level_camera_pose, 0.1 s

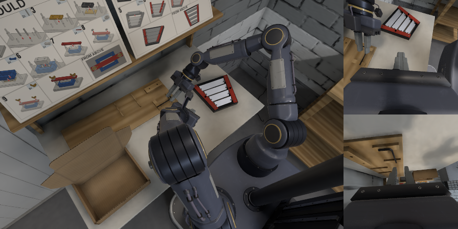R 29 860 571, -57 69 -44, 60 -1 -80, 20. L 120 776 442, 45 71 55, 78 -1 -63, 0. Base. Camera 1755, 4 88 48, 100 -4 0
R507715393443569456560499420020 L530694361545571555578499437000 B500500500

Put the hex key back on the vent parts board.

R511706387443569456560499420020
